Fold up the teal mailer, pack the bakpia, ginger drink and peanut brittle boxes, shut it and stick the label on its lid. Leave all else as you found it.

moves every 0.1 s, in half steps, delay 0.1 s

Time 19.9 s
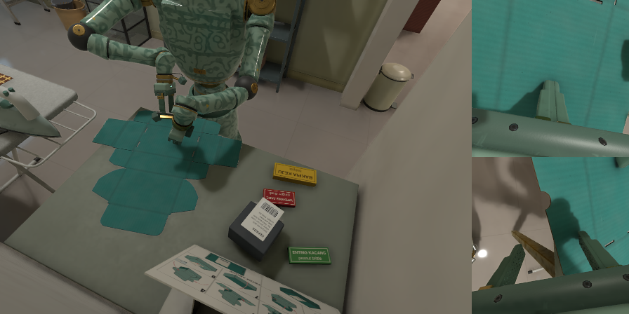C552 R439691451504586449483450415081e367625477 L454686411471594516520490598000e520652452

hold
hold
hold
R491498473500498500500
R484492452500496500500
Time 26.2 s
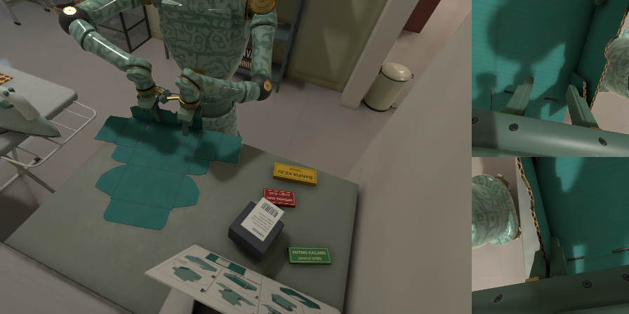C552 R434684435514599499484501401002e368610473 L464677418487599504517499598050e532648448

L502498496502496501500
L508490463505476503500e496494495
L517480428508454506500e493482487
L523478420512446508500e498476483
L527482426514444507505
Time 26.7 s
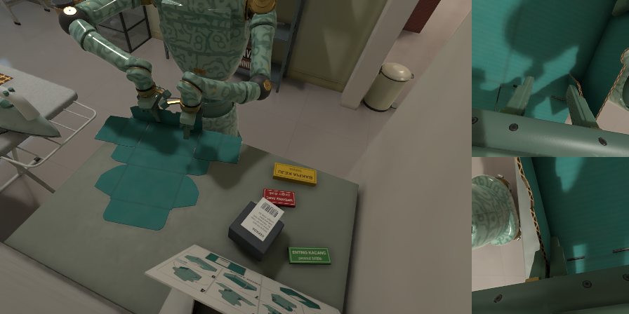C552 R434684435514599499483502401002e368610473 L467675408483598505495494600050e531645446

R502492501490502502500 L528486438519444507500
R501480503480502503500 L528486449519444507504
R502472505476500503500 L529488457519444507500
R501470507478500504500 L529488461519446507504
R502470505478500504500 L530490459520446508500
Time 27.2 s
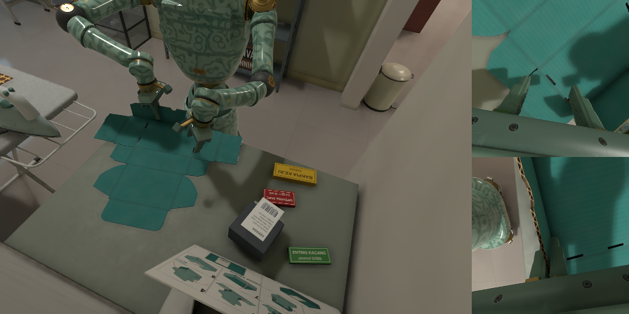C552 R435680436512598485483487402002e365606475 L474671394472595511448475581063e533638442

R502470505478498504500 L528490458520446508504
R502468505478498504500 L527490460519446507500
R502470505478498504500 L528490458519446507503
R500482504486500502500 L527502460520448508500
L520518465519452507500
